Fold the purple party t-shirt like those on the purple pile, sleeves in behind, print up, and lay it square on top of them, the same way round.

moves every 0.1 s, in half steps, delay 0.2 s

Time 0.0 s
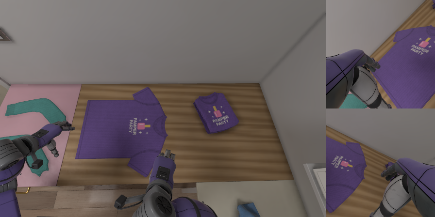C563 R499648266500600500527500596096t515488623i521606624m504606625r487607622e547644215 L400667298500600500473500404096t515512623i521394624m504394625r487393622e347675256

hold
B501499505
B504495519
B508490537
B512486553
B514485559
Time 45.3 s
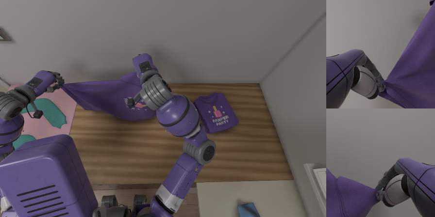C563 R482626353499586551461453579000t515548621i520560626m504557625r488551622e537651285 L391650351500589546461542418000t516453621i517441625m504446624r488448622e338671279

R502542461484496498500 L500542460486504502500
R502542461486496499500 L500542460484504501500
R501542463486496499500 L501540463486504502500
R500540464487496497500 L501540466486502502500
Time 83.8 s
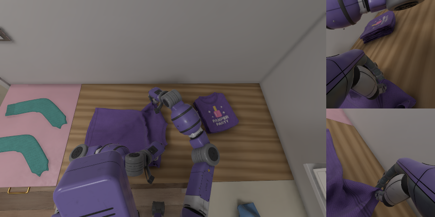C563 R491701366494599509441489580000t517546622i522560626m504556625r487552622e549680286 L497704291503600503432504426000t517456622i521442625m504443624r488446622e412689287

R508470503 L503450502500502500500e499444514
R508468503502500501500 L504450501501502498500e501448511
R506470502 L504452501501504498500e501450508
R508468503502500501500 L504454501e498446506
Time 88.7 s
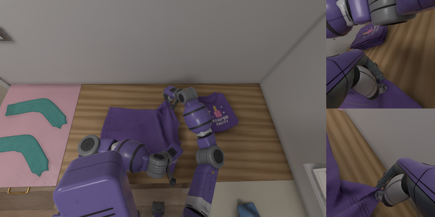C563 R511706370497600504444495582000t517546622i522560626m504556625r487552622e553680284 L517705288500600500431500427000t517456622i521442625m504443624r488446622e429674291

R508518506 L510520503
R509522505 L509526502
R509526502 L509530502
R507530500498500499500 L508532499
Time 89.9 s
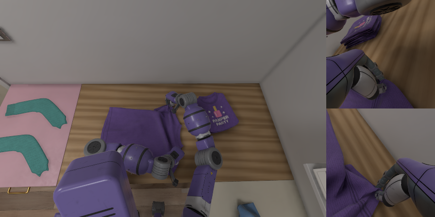C563 R515721370500600500443500582000t517546622i522560626m504556625r487552622e553686282 L521721288500600500431500427000t517456622i521442625m504443624r488446622e431684289

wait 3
Rt500510496i498488496m500497499 Lt500490496i499509497r500499500
Rt499500499i498494497m500501499r500505500 Lt499499499i499504498m500499499r500495500
Rt498488502i499501499m500506501r500510500 Lt499510502i500497500m500495501r500491500
Rt498485502i500504499m500508500r500511500 Lt498513502i500495500m500494501r500491500
Rt499485502i500505500m500507501 Lt499514502i501494500m500494501
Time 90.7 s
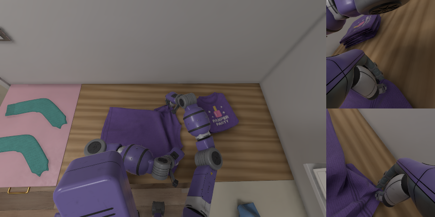C563 R515722370500600500443500583001t516543622i521559625m504558624r487557622e553686282 L521722288500600500431500427002t516459622i521441625m504441624r488442622e431684289

Rm500503500 Lt499507501i500497500m500497500r500497500
Rt500497500
hold
R500498500t500495500i500505500m500506500r500506500 Lt500505500i500494500m500494500r500494500
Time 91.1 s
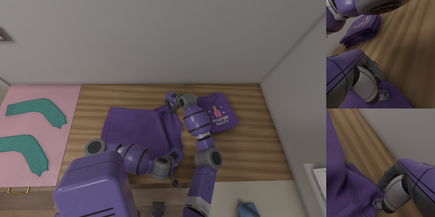C563 R515722370500600500444500583020t515529624i521564625m504564625r487564622e553686282 L521722288500600500431500427020t515471624i521436625m504436625r488436622e431684289

R500496500t500494500i500507500m500507500r500507500 L500496500t500507500i500493500m500493500r500493500
R502490501 L500486500
R502484501 L500472500r500497500e501476506
R500480500e503484502 L500462500e504472505
R498474499 L500454500e506474505
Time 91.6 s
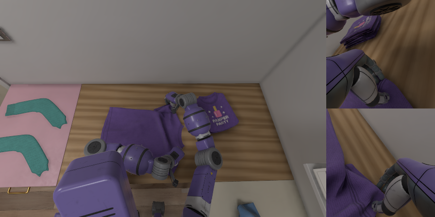C563 R515720370500600500444500583032t515523624i521571625m504571625r487571622e553685282 L521719288500600500431500427033t514477624i521430625m504429625r487429622e431681290

R501472498 L498454499499500502500e504472505
R500470497 L497456500499498502500e505474504
R500466497 L490458503500496500500
R500468497 L480460507500496500500
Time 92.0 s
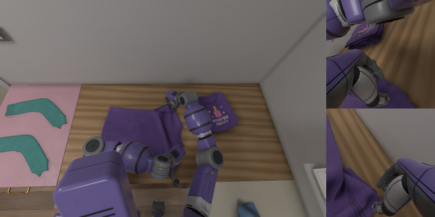C563 R515715370500600500444500583033t515523624i521571625m504571625r487571622e554682283 L520710288500600500431500427034t514478624i521429625m504429625r487428622e432676291

R501468496500502500500 L466458512500494500500
R502468491498504499500 L452458516500492500500
R505468486498506499500 L435458518500492500500
R508468483500506500500 L425462523499494502500
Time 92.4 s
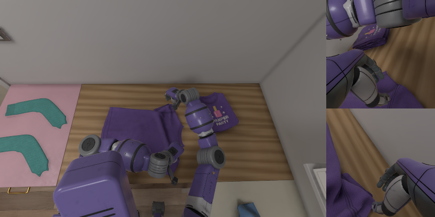C563 R515708369500600500444500583033t515523624i521571625m504571625r487571622e555679283 L515701290500600500434500425034t514478624i521429625m504429625r487428622e427672292

R511468479500508500500 L414464527499492502500e422484496
R514468475500508500500 L407468529500492500500e410486489
R515470471500508500500 L405476528500492500500
R517470468500508500500 L404482527499492502500
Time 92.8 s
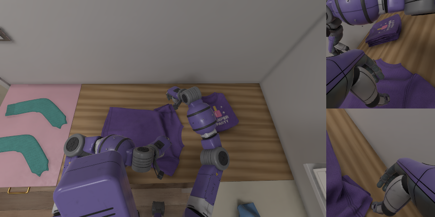C563 R517701365500600500449500586033t515523624i521571625m504571625r487571622e560677281 L498692295500600500439500421034t514478624i521429625m504429625r487428622e410669291

R518474466499506502500 L408490525499492502500
R518476466499506502500 L417496522500492500500
R518480466498508499500 L420500519500492500500
R517482468498508499500 L420500519500492503500
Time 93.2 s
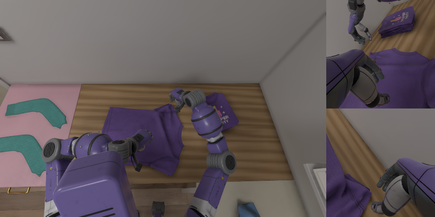C563 R521694358500600501454499589033t515523624i521571625m504571625r487571622e566676277 L477689301501600500444500417034t514478624i521429625m504429625r487428622e391670285

R514484468500508500500 L421500518500492503500e433498459
R514486468499510502500 L422500516499492502500
R516488469497510500500e526488479 L421500515500492500500
R515490471498508499500e522490481 L423500512500494500500
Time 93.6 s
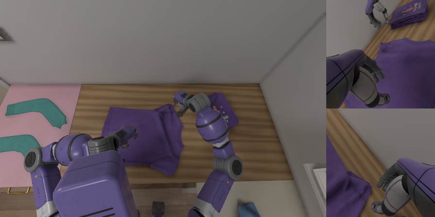C563 R524691351500600501460499591033t515523624i521571625m504571625r487571622e571676272 L460689305500600500449500414034t514478624i521429625m504429625r487428622e376671276

R512490471500508500500 L426500511500494500500
R512490471499508502500 L431500510500494500500
R514494473500508500500 L433500509499494502500
R511494476500506500500 L440500507499494502500
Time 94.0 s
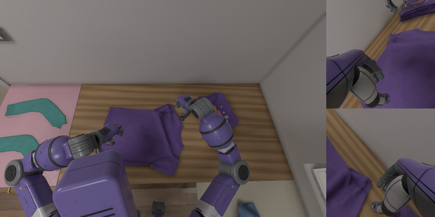C563 R527688344500600500466500594033t515523624i521571625m504571625r487571622e576675268 L443689308500600500453500412034t514478624i521429625m504429625r487428622e364672264

R510496477498506499500 L444500507500494500500
R509496479498506499500 L450500507500496500500
R509498482500506500500 L455500506500496500500
R507498485 L464500505
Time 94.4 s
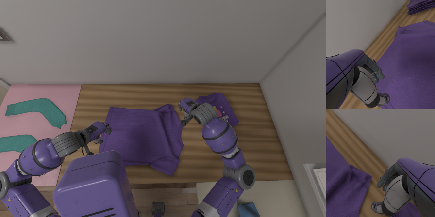C563 R530687339500600500471500596033t515523624i521571625m504571625r487571622e579674265 L431689309500600500457500410034t514478624i521429625m504429625r487428622e358671255

R504500488499502502500 L476500502500498500500
L489500501
hold
hold
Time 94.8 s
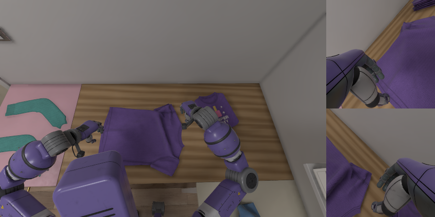C563 R531687336500600500473500596033t515523624i521571625m504571625r487571622e581674263 L424689310500600500458500409034t514478624i521429625m504429625r487428622e355671251

hold
B504501500
B516504500
B532507500
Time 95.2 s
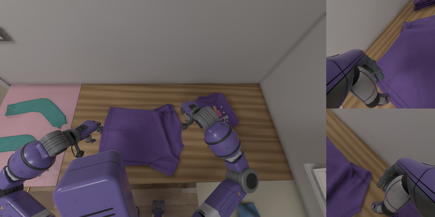C563 R531687336500600500473500596033t515523624i521571625m504571625r487571622e581674263 L424689310500600500458500409034t514478624i521429625m504429625r487428622e355671251

B544509500
B546509500
B540508500
B526505500
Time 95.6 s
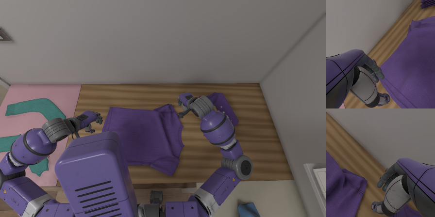C563 R527687353500600500473500596033t515523624i521571625m504571625r487571622e577674280 L420689328500600500458500409034t514478624i521429625m504429625r487428622e351671268

hold
hold
hold
hold
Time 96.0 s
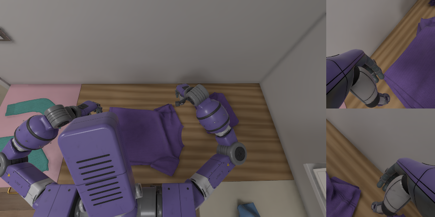C563 R526687359500600500473500596033t515523624i521571625m504571625r487571622e576674287 L419689334500600500458500409034t514478624i521429625m504429625r487428622e350671275

R499502504
hold
hold
hold
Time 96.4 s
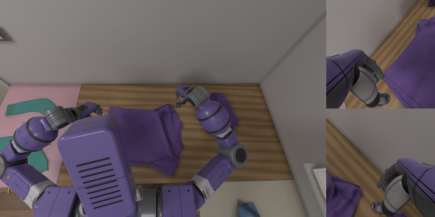C563 R526687359500600500473500596033t515523624i521571625m504571625r487571622e576674286 L419689333500600500458500409034t514478624i521429625m504429625r487428622e350671274

hold
R498502503500494500500 L501500506500504500500
R496502505500488500500 L503500510500508500500
R492504507500484500500 L505502514500510500500
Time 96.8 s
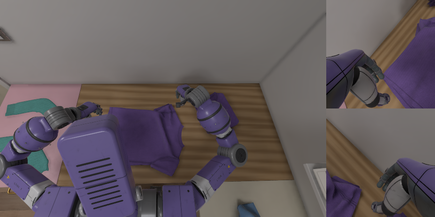C563 R526687359500600500471500596033t515523624i521571625m504571625r487571622e576674286 L419689334500600500457500410034t514478624i521429625m504429625r487428622e350671275

R491506508500482500500 L506504515500510500500
R491506508502480501500 L507504518500512500500
R491506511502476501500 L507504520501514498500
R489508511500474500500 L507506523501516498500
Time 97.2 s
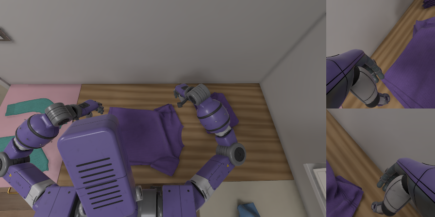C563 R524688361500600500459500591033t515523624i521571625m504571625r487571622e575675288 L420690337500600500450500413034t514478624i521429625m504429625r487428622e352672277

R489510511500472500500 L506508522500518500500
R489510511500470500500 L507510523500520500500
R487510510502468501500 L509510525500520500500
R487512510502468501500 L509510525500520500500
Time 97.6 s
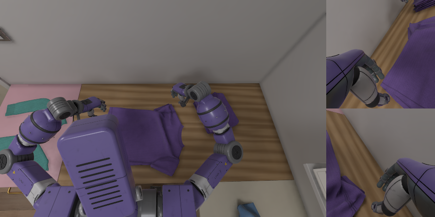C563 R521690364499600500440500580033t515523624i521571625m504571625r487571622e572677290 L422691342501600500439500421034t514478624i521429625m504429625r487428622e354674280

R486516512500466500500 L509512525503520500500
R486518512500464500500 L509514525503522500500
R486518512500464500500 L506516525500522500500
R485516509500464500500 L507518523500522500500
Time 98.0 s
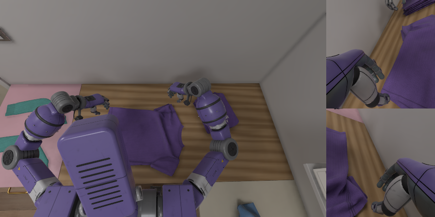C563 R518693366499600500421499562033t515523624i521571625m504571625r487571622e568678294 L424694348501600501427501432034t514478624i521429625m504429625r487428622e357676284

R485518509502462501500 L509518525501524498500
R487518507502462501500 L509518525501524498500
R487520507500462500500 L507520523500524500500
R485520506500462500500 L507520520500522500500
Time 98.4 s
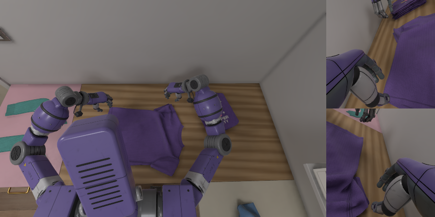C563 R515697368498600501407498537033t515523624i521571625m504571625r487571622e562679299 L425698353502600500416502446034t514478624i521429625m504429625r487428622e361679289

R484522505500464500500 L507520520502522501500
R485522503500466500500 L507520520502524501500
R488522503501470498500 L507520520501522498500
R488522503501472498500 L507520518501520498500
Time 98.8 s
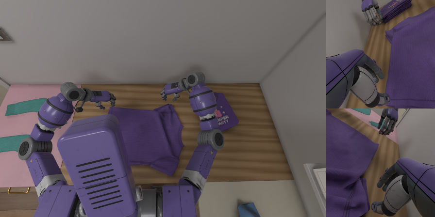C563 R512702369498600500401498510033t515523624i521571625m504571625r487571622e554679304 L427702358501600501408501462034t514478624i521429625m504429625r487428622e366681293

R488522503500474500500 L506522515500518500500
R488524503500474500500 L506524515500516500500
R489526504500474500500 L505526514500514500500
R490524503500476500500 L503526512500514500500
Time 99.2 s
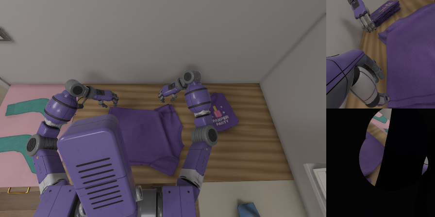C563 R509707370498600500401498489033t515523624i521571625m504571625r487571622e548678308 L428707361502600500403502475034t514478624i521429625m504429625r487428622e371682297

R490522500500476500500 L504526511500514500500e514500511
R490522500501480498500 L505524509502512501500
R492520501501482498500 L504522508502510501500
R493518500500482500500 L502522507500510500500
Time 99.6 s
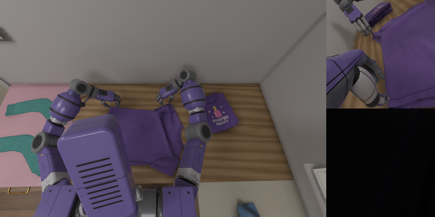C563 R507712370498600500404498472033t515523624i521571625m504571625r487571622e541677311 L429713364502600500401502485034t514478624i521429625m504429625r487428622e374683299

R493516500498484499500 L502520507500510500500
R494516501498488499500 L502516507500508500500
R494512501500490500500 L502514504500506500500
R497506500500494500500
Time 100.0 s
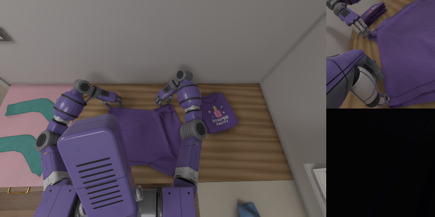C563 R506716370498600499408498461033t515523624i521571625m504571625r487571622e535676313 L430717365502600500400502492034t514478624i521429625m504429625r487428622e377684301

R500502500
L499500502
hold
hold
R500504500 L502502501
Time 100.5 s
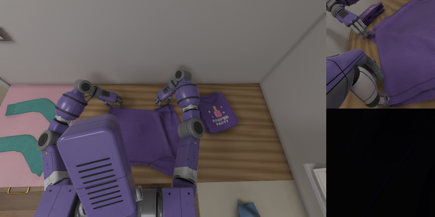C563 R506717370498600499409498459033t515523624i521571625m504571625r487571622e534676313 L430718366502600500400502494034t514478624i521429625m504429625r487428622e378685301

R500506500 L503504500
R499510502 L501508498
R497512500 L500510500
R498514499 L500510500
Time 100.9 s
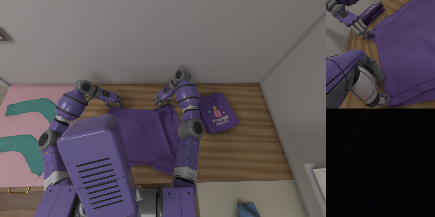C563 R505718370498600499409498459033t515523624i521571625m504571625r487571622e534676313 L430719365502600500400502494034t514478624i521429625m504429625r487428622e378685301

R500514500 L502512501
R500514500 L502512501
R500514500 L500512500
R500512500 L500510500
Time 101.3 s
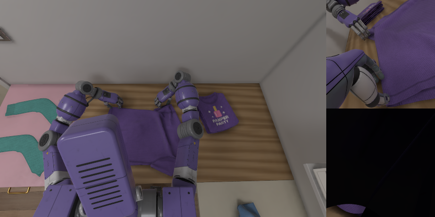C563 R505721370498600499409498459033t515523624i521571625m504571625r487571622e534678313 L431721366502600500400502494034t514478624i521429625m504429625r487428622e378686301

R500512500 L500510500
R500510500 L500508500
R500508500 L500506500
Lt501500500
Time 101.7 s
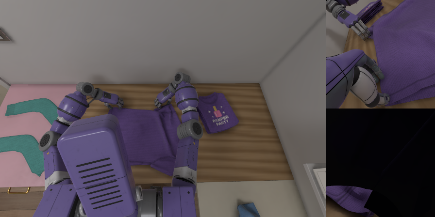C563 R505723370498600499409498459033t515523624i521571625m504571625r487571622e533678313 L430723366502600500400502494034t514478624i521429625m504429625r487428622e378687301

Rr500496500 Lt501499500i500499500r500504500
Rt501508499i500496499m500498500r500495500 Lt501491499i500503500m500502500r500505500
Rt502515497i500492498m500496499 Lt502484497i500507499m500504499
Rt502519495i500490497m500495498 Lt502480495i500510498m500505499
Rt501515496i500491499m500495499r500498500 Lt502484496i500510498m500506499r500503500
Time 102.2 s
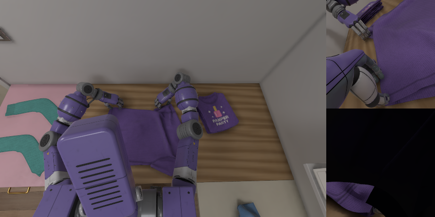C563 R505723370499600499409498459028t515526624i521569625m504570625r487567622e533679313 L430723366502600500400502494029t515474624i521430625m504430625r487432622e379687301

Ri500494499m500496499r500498500 L500502500t501490497m500505499r500504500
Rt500505499i500496500m500496500r500497500 Li500505499m500504499r500504500
Rt500504499i500496499m500496500r500496500 Lt500495499i500505499m500504500r500504500
Rt500504499i500495499r500496500 Li500506499
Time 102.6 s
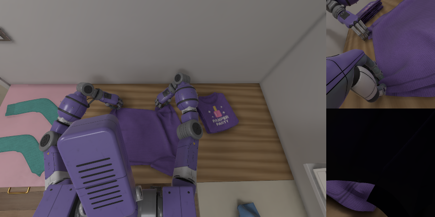C563 R505724370498600499409498459004t516543619i521559623m504564623r487565622e533679313 L431724366502600500400502494004t517457620i521439623m504437624r487436622e379687301

Rt500504499m500497500r500497500 Lt500494499m500503500r500503500
Rt501505499i499494499m500497500r500497500 Li499507498m500503499r500503500
Rt501506499r500497500 L500502500t500493497i499508498m500503499r500503500
Rt501506498i499493498m500498499 Lt500492497r500503500
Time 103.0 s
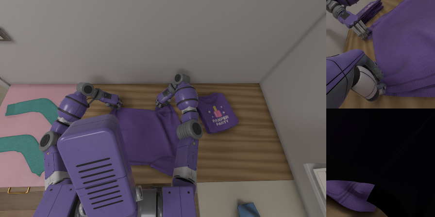C563 R505724370498600499409498459000t516544620i521559623m504560624r487560622e533679313 L431724366502600500400502494001t517456621i521440624m504440624r487440622e379687301

Rt501508498i500492498m500497500r500497500 Li500509498m501502500
hold
Rt501508497m500498500 Lt501491497i500509497m500503500r500501500
R499500502503500500500t501509496i500490497m500498499r500498500 L500502500i499510497r500501500
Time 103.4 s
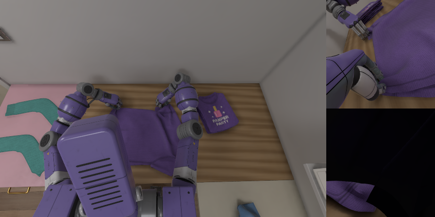C563 R505724370498600499409498459000t516544621i521558624m504557623r487557622e533679313 L431724366502600500400502494000t516456621i521441625m504442623r487443622e379687301

R496498505506502499500 L500500500t501490496r500502500
R495494509506506499500 L500498500m500502500
R494490511508508499500m500499500r500499500 L500496500i500511497r500502500
R492486514511508499500e522500491 L500492500t501489496
